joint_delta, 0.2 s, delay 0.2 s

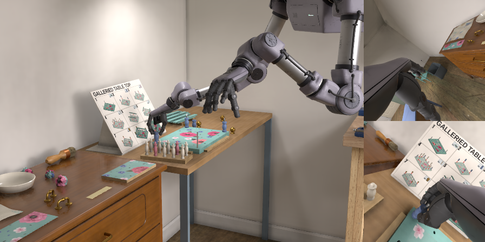R joints 13 15 59 -8 -34 37, 539 -461 70, 9 -2 -100, 87 -49 9, 20, tips 14 29 124, 22 65 125, 5 63 126, -12 43 56, -28 40 51. L joints 0 8 130 155 87 -164, 466 288 316, 12 34 -93, -88 -40 -26, 96, tips 15 12 123, 26 -105 124, 5 -106 125, -16 -106 122, -40 -102 103. Torso joints 667. Base. Camera 866 1571 604, -21 -95 -23, -98 22 -1

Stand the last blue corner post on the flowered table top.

R498501506502495499513t501494500i501505500m500508499r500497510l500498507 B500500500
